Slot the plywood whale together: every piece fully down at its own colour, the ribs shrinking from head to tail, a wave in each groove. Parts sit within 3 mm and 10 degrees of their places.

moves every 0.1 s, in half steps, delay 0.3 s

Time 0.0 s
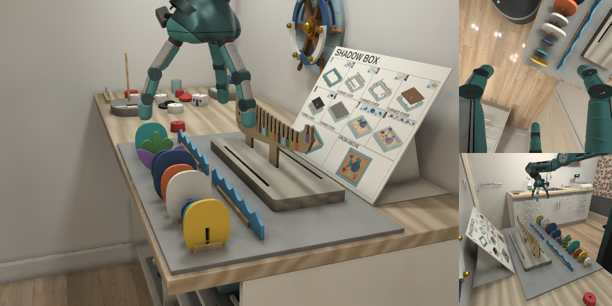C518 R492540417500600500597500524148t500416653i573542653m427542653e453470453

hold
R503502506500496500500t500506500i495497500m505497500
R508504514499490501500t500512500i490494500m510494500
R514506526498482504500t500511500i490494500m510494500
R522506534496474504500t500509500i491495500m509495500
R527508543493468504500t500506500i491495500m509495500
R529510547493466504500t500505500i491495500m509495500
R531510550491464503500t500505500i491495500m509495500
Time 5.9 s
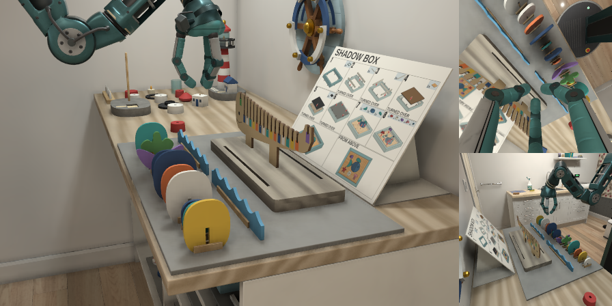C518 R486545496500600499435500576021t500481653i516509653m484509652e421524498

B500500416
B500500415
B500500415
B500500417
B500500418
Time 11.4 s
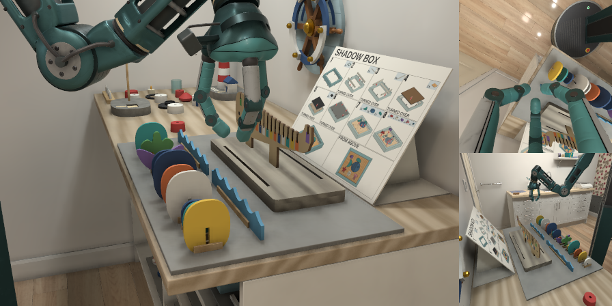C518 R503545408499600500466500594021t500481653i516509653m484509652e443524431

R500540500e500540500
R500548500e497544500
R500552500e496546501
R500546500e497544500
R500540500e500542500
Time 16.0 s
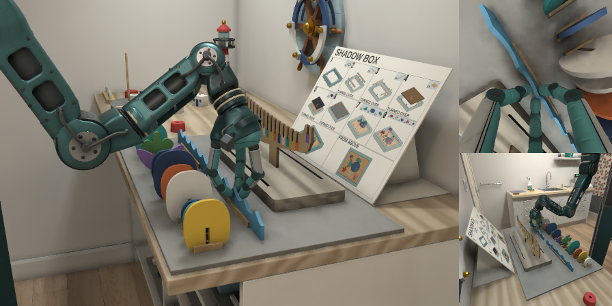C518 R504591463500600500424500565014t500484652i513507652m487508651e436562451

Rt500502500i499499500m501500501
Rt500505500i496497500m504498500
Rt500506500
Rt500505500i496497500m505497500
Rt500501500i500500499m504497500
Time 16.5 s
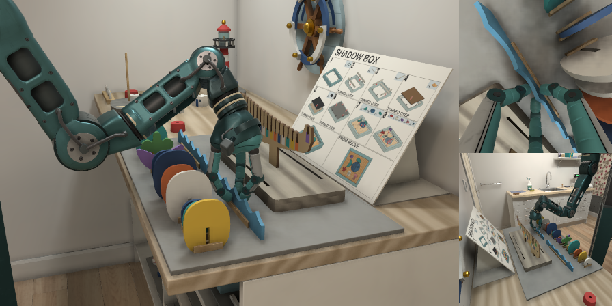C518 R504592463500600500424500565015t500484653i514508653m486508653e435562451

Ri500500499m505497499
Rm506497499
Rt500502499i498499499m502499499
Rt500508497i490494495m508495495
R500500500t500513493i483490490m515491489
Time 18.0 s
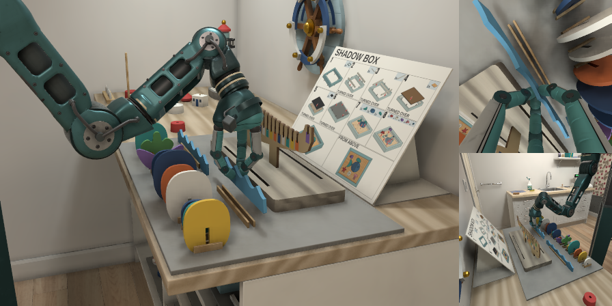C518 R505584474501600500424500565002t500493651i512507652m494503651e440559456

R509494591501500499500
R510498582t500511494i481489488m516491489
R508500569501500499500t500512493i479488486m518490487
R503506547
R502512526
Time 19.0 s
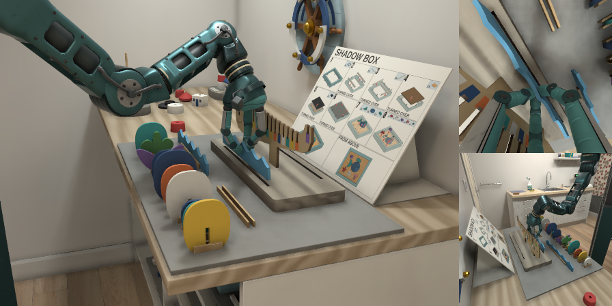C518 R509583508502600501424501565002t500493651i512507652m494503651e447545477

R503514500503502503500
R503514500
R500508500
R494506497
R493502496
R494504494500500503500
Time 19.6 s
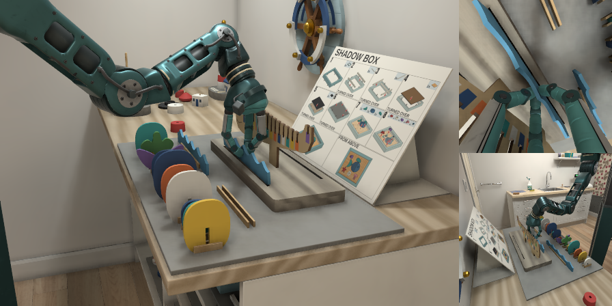C518 R509586508501600503425499566002t500493651i512507652m494503651e448545476

R500504494497500506500
R502506496496500507500
R503506497494500508500
R503506500496500510500
R503508503494500508500
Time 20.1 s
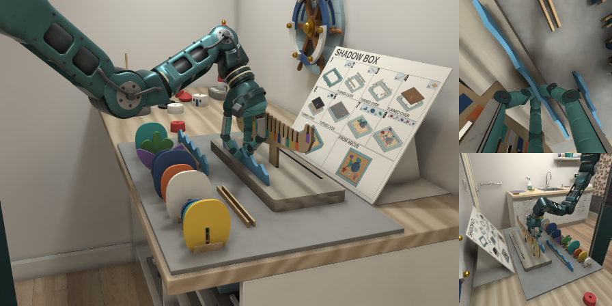C518 R509587507500600502425498566002t500493651i512507652m494503651e447546476

R501508501
R501506501499500501500
R500502500
hold
hold
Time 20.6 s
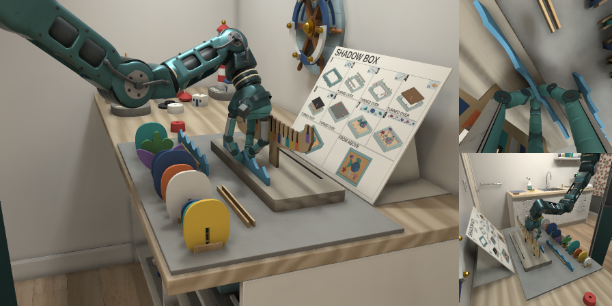C518 R510588507493600498425496566002t500493651i512507652m494503651e451541478

Ri480488487
Rt500506496i485491491m511494492
Rt500496500i496498497m499501498
Rt500489502i503502500m491505501
Rt500488502i504502500m490506502
Rt500490502i504502501m490506503
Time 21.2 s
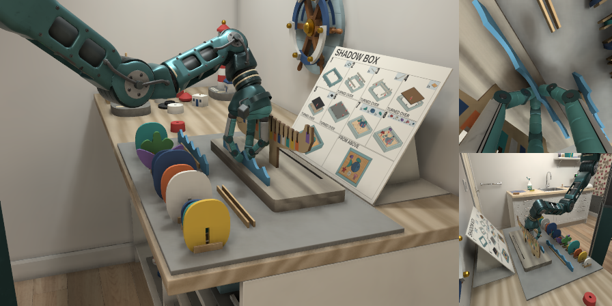C518 R510589508493600498425496566002t500493651i512507652m494503651e451541478

Rt500497500m495503501
Rm499501500
R500498500
R500486500t500501500
R497474503500498500500
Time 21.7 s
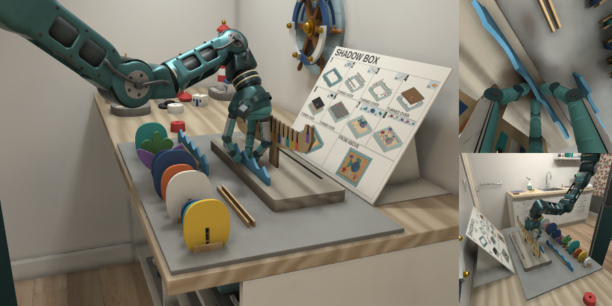C518 R510589508493600498425496566022t500480653i516509653m483510653e451541478

R483468514500492500500
R468468528501484499500
R458478535501472499500
R457488536501464499500
R458494535501462499500
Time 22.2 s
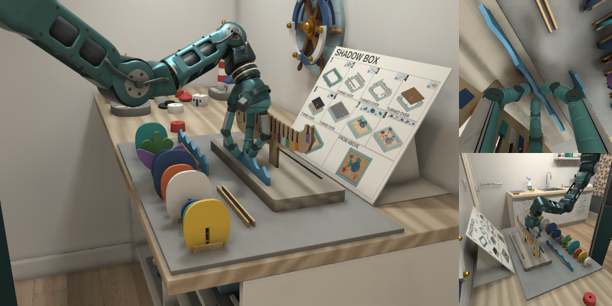C518 R508584509493600498423496564022t500481652i517510653m483510652e450541479

R463496530501462499500
R464500529503462500500
R464500529504462499500
R465500528503462497500
R465500528501462499500
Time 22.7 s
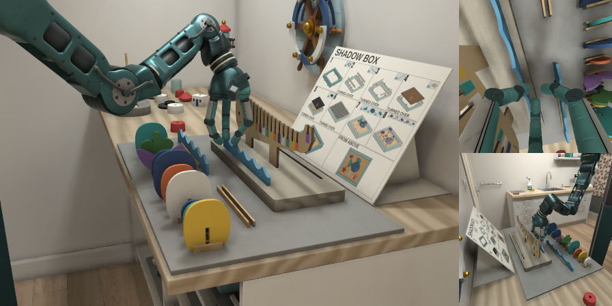C518 R498581518496600497407497538022t500481652i517510653m483510652e442546480

R464502529501460499500
R465500530503460497500
R463502530503462497500
R461500532501464499500
R460502533503466500500
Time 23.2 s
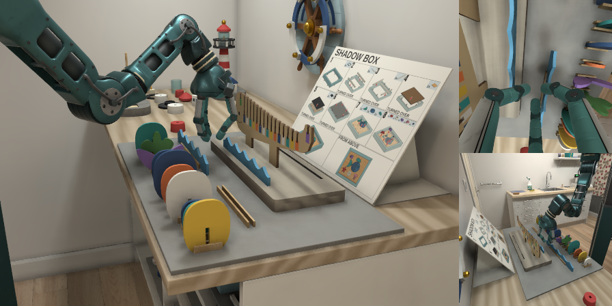C518 R488581526498600498400498502022t500481652i517510653m483510652e435551480

R463502533503472500500
R468502528501482499500
R477500522
R487500512
hold
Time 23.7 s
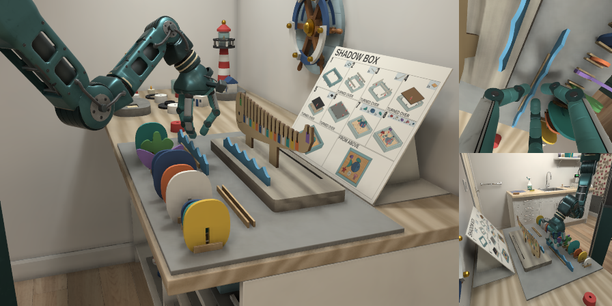C518 R478581535500600500405500470022t500481652i517510653m483510652e430553480

hold
hold
R500516500
R500532500500500503500t500502500i498499500m502499500
R499540499t500503499i495497498m504498498
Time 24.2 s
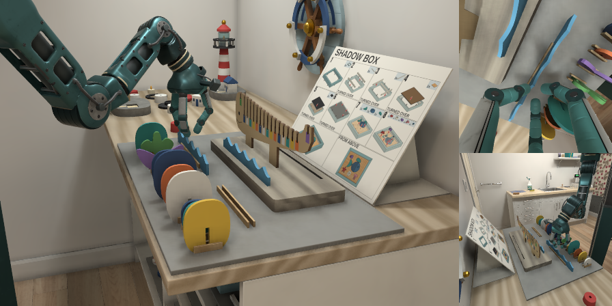C518 R475581538501600500405501467022t500481652i517510653m483510652e428553481

R500538497t500501500i499499499m501499500
R500532500
R500524500
R500514500
hold
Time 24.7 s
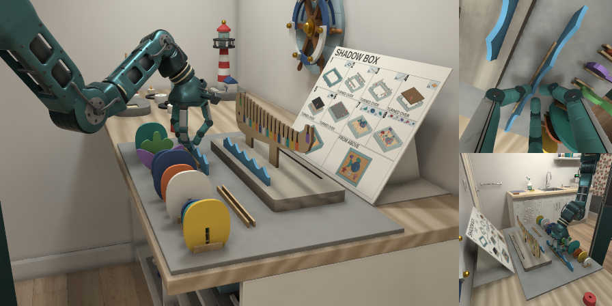C518 R475590538499600500406499467017t500483652i514508652m485508652e427555479

hold
Rt500502500i498499500m502499500
Rt500505500i497498500m504498500
Rm504498500
Rt500505500i496498500m504497500
Rt500499500i496498500m505497500
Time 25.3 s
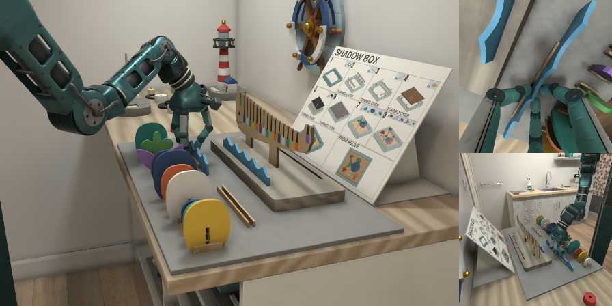C518 R475592538499600500405499467016t500484652i514508652m486508652e427555478

Ri501500500
Rt500500499m506497499
Rm506497499
Rt500508497i492495496m508495495
Rt500514494i484491492m514492490
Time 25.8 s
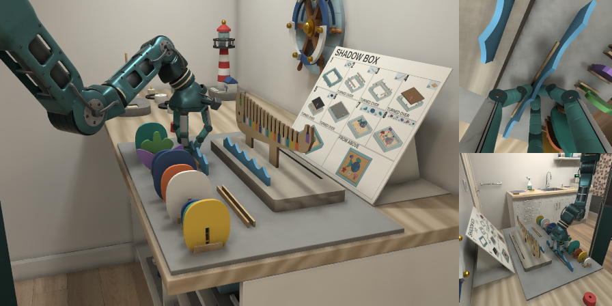C518 R475592538499600500405499467010t500485653i511507652m491505653e427555478

R500498500t500518490i480488487m519489485
R503488500i485491491m517490487
R508472503i485491490
R514450506t500516491m518490487
R521430508
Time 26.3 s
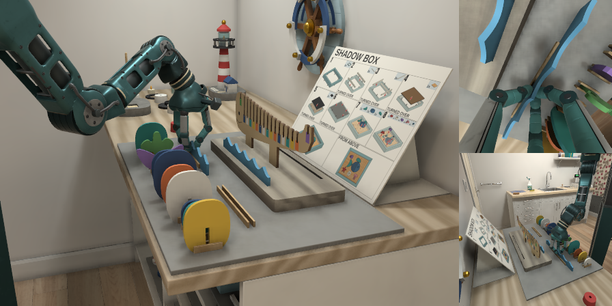C518 R475592538499600500406499467002t500486652i506504650m494503652e427555478

R527412508
R532402508
R540402504
R548406498
R563416487
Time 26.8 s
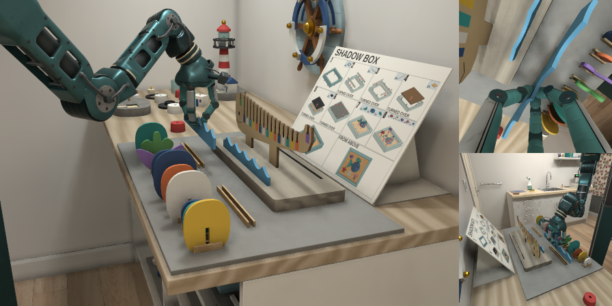C518 R480575539499600500405500467002t500486652i506503650m494503651e432550483

R575428480
R585446471500500503500
R591462462
R596480455
R596496452
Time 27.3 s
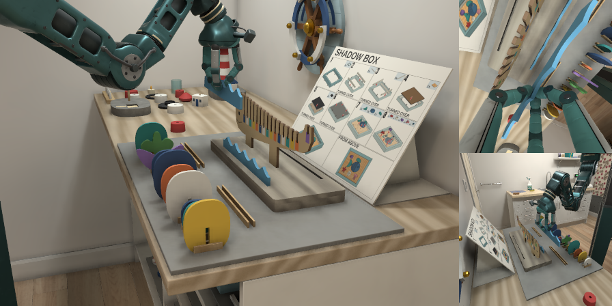C518 R496552537499600500406499467002t500486652i506503650m494503651e445536490

R593512452
R589528454
R579550458
R566570465
R547588477500500500500
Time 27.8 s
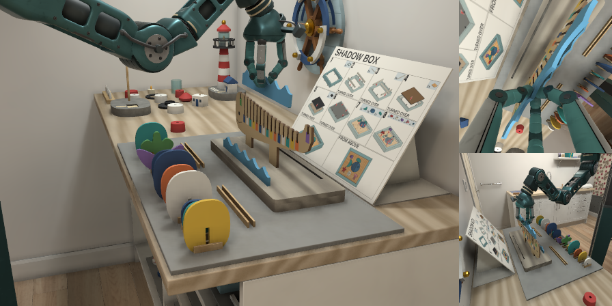C518 R521551524498600500406498467002t500486652i506503650m494503651e460526484

R530598485
R513594493
R504582499
R500562500
R499540501
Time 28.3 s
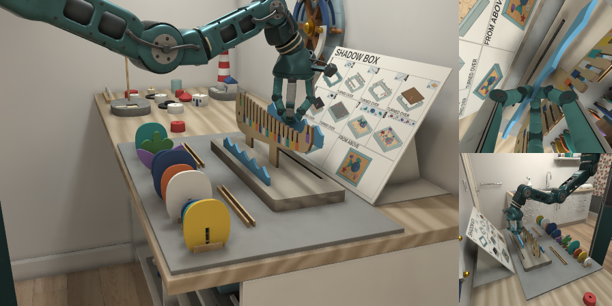C518 R535572517497600499406497467002t500486652i506503650m494503651e466525477

R499518501
hold
hold
hold
hold
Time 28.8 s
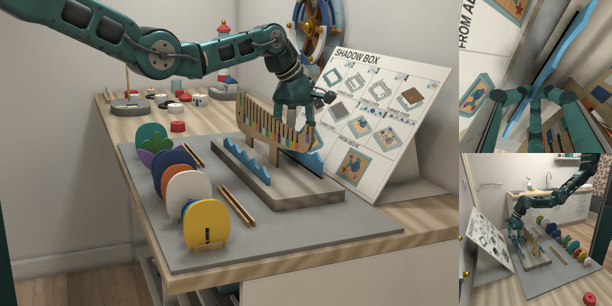C518 R535584517497600500406497467002t500486652i506503650m494503651e464528476

R499506499500498503500
R497512500501498504500
R500512500
R503508500
R506504500
R506502500
R506504497
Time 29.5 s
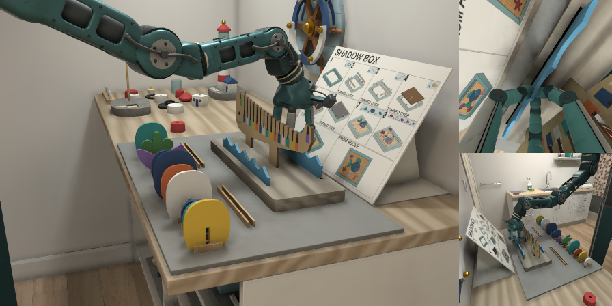C518 R535586517495600500406496466002t500486652i506503650m494503651e465527476

R504504496500500497500
R500504497502500493500
R497506497502500490500
R496508498502500490500
R496508498502500493500
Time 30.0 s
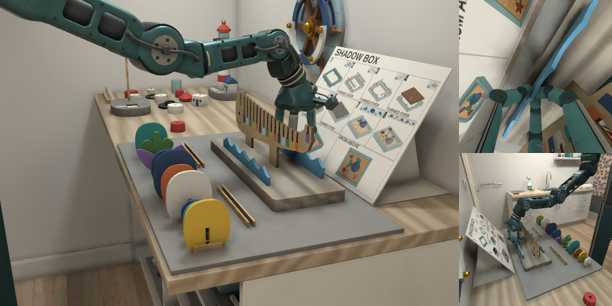C518 R536587517496600500406496466002t500486652i506503650m494503651e466526476

R496508498502500496500
R499506499
hold
hold
R500502500t500513494i489494493m514492491
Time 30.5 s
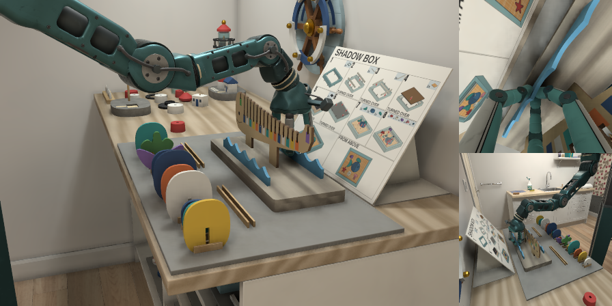C518 R535588517503600502406503466001t500486652i506503650m494503651e461534474

Rt500504498i496498498m505497497
Rt500499500i501500500m499500500
Rt500499500m499501500
Rt500499500i501501500m499501500
Rt500498500i502501500m498501500
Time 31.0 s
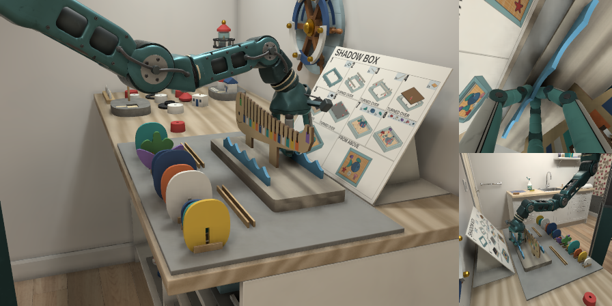C518 R535589516503600502406504466002t500486653i506504650m494503652e461534474

Rt500496499i505503500m494503499
Rt500496499i507504501m491505500
Rt500498500i506504502m493504501
Rt500501500
R500496500
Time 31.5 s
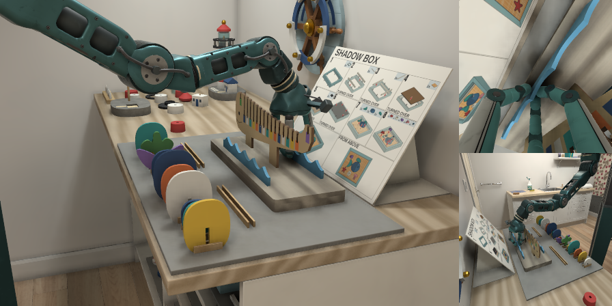C518 R535589516503600502406504466010t500482653i509505650m491505652e461534474

R500486500i501501501
R500472500
R499450499504506499500
R499430499509514497500
R497420494513522496500
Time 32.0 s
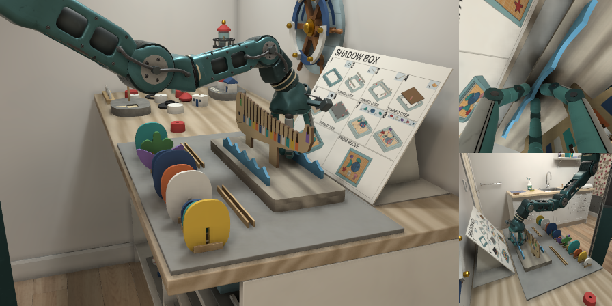C518 R535588516503600502406504466020t500481652i515509652m484509653e461534474

R495420489516528493500
R489428477519532493500
R487438466519532493500
R484454454519530493500
R481468449519530493500
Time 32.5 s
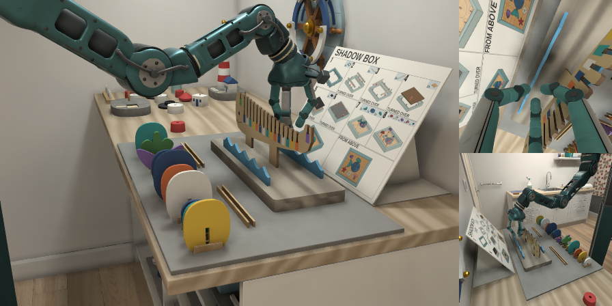C518 R535570516508599510402510482021t500481652i516509653m484509653e460536473

R480480444519532493500
R479490443519532493500
R479498443519532493500
R479502443519530493500
R480506444519530493500
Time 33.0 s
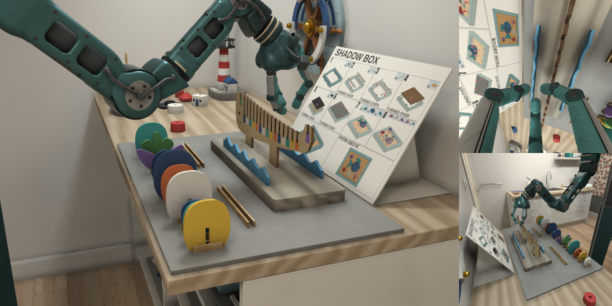C518 R530558504520595524402518513021t500481652i516509653m484509653e455545466

R480508444519532493500
R478510446519532493500
R478512446519530493500
R478512446519530493500
R480510444519532493500
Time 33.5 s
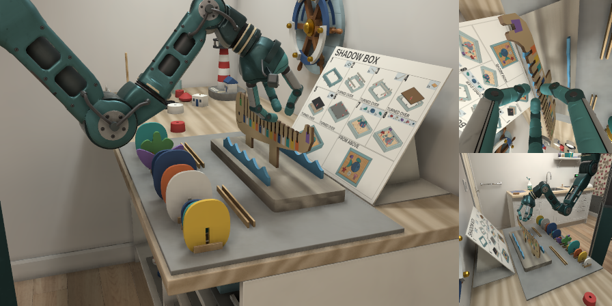C518 R525558489535588533412519544021t500481652i516509653m484509653e445556457

R479510443519532493500
R477512442519530493500
R477512439519530493500
R476512437517532492500
R476512434517532492500
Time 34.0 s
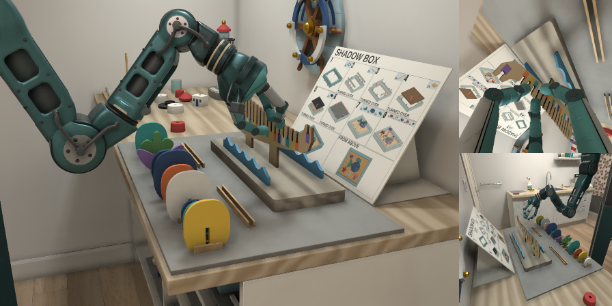C518 R519561474551578535431514571021t500481652i516509653m484509653e433564449

R475512430519532493500
R475512430517528495500
R476512434514522495500
R481510449507514496500
R488506464
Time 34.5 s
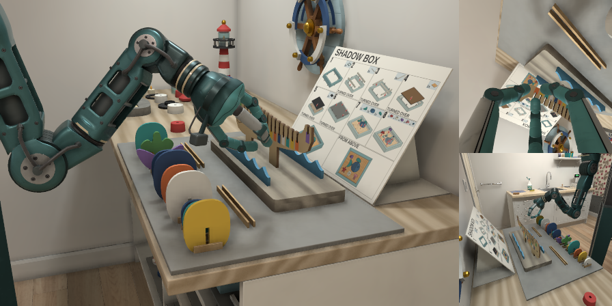C518 R513564457566568531455504589021t500481652i516509653m484509653e419569441

R495504483500502500500
hold
hold
hold
hold
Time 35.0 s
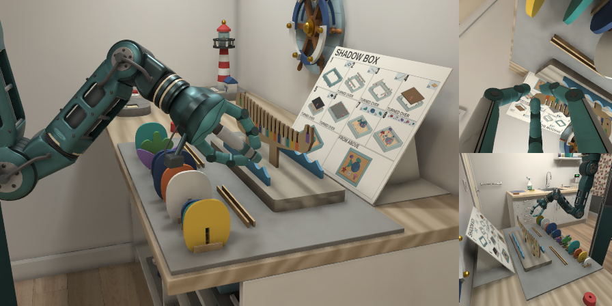C518 R509566445572564527465499594021t500481652i516509653m484509653e410570437

B492500500
B479500499
B464500499
B453500498
R490494504 B444500498
B440500497
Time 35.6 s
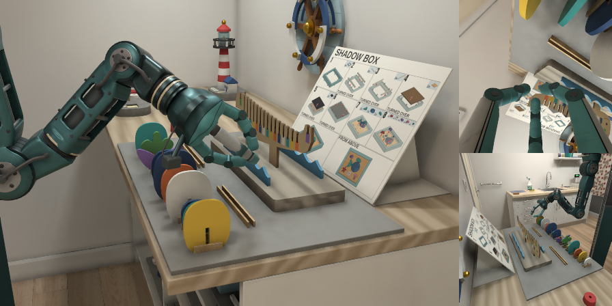C518 R507567446571565527465499594021t500481652i516509653m484509653e407570439

B441500497
B446500497
B454500498
B466500499
B481500499
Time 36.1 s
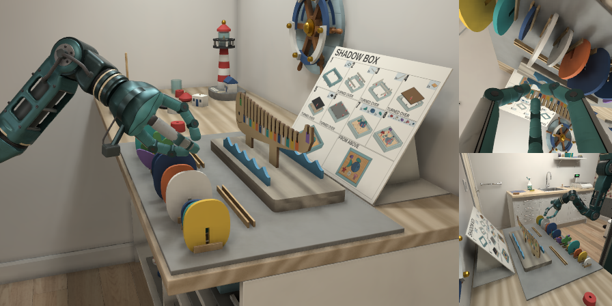C518 R479566459572564526466499594021t500481652i516509653m484509653e381570452

hold
hold
hold
hold
hold
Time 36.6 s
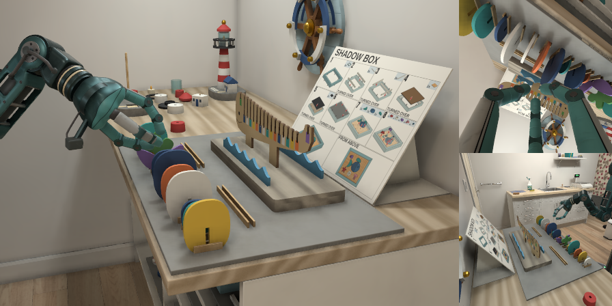C518 R465565465572564526467500594021t500481652i516509653m484509653e367570459

R493502510
R493508515
R488516525
R482520536500502497500
R482518534
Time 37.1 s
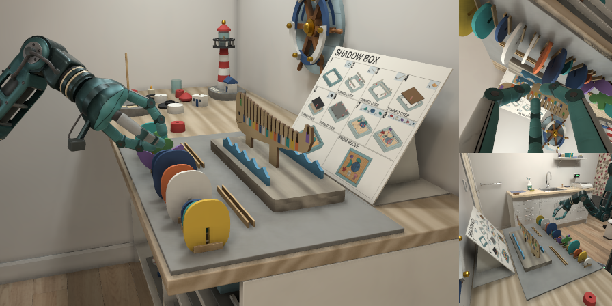C518 R465566466572564526467499594021t500481652i516509653m484509653e367570459

R488512522
R494506508
hold
hold
hold
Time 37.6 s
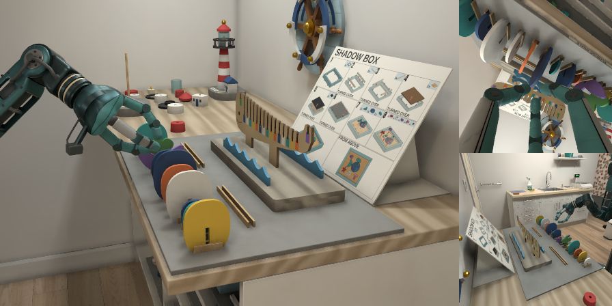C518 R462570473573563525468500595021t500481652i516509653m484509653e362570458

R503512503
R508522503t500502500i499499500m501499500
R508528503t500503499i496497498m504497498
R508526503500498500500t500501500i499500500m501500500
R507520502
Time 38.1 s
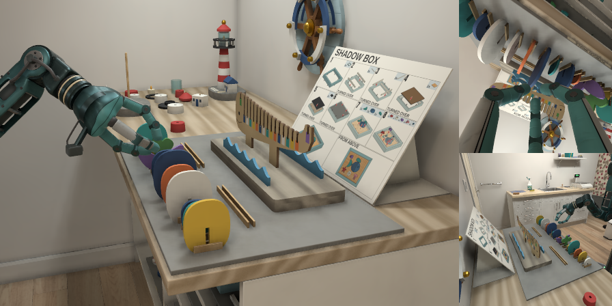C518 R462571473573563525467500595021t500481652i516509653m484509653e361570458

R504514502500500500500
R501508501
R501504501
hold
Rt500502500i498499500m502499500
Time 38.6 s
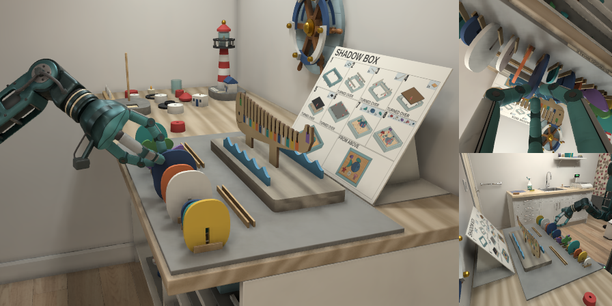C518 R464577474573563526467500594017t500483652i515508652m485508652e360570458

Rt500504500i496498500m504498500
Rt500504500i496497500m504497500
Rt500504500i495497500m505497500
Rt500499500i495497500m505497500
Rt500499500i499500500m505497500
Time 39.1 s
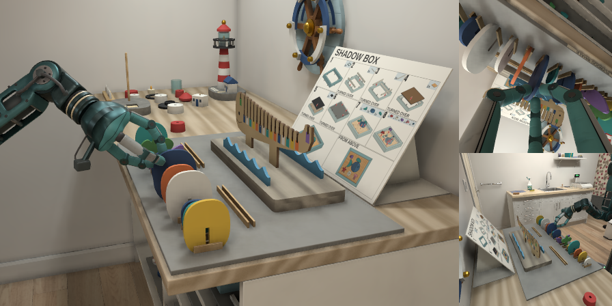C518 R464578474573563526467500594014t500485652i513508653m487508653e360570458

Rm506497499
Rt500506498i493496496m507496496
Rt500516492i481489488m517490487
Rt500524486i472484478m526485478
R500498500t500526484i471484475m528484475
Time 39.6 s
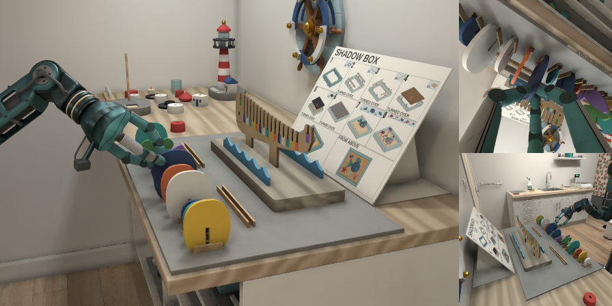C518 R464578474573563526467500594007t500484653i510506653m492504653e360570458

R501486501t500525485i472484476
R504470504
R510450516
R516438531
R524434557
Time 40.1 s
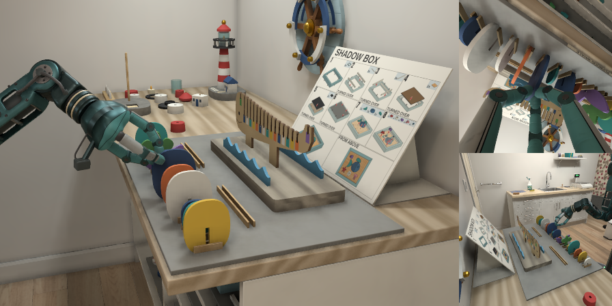C518 R464577474573564526467500594001t500487652i505503651m495503651e361570458

R529436580
R531444593
R529450597
R529452600
R529452600
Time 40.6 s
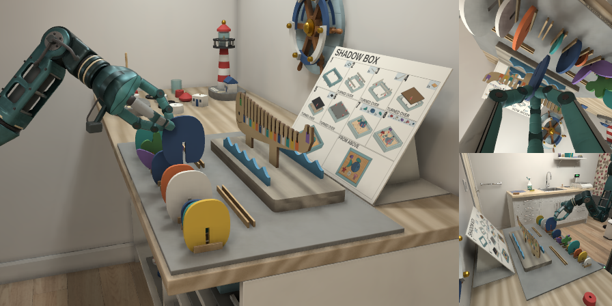C518 R469561486573563526467500594001t500487652i505503651m495503651e377568466

R530454601
R532456600
R533458598
R538460597499500501500
R546462594
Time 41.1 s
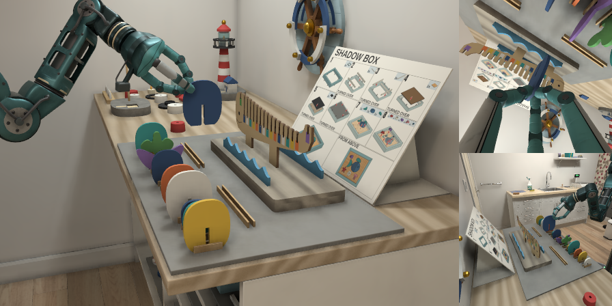C518 R478548512573564525467500594001t500487652i505503651m495503651e393558485

R553468590
R561482575
R563494554
R552502531
R536504515
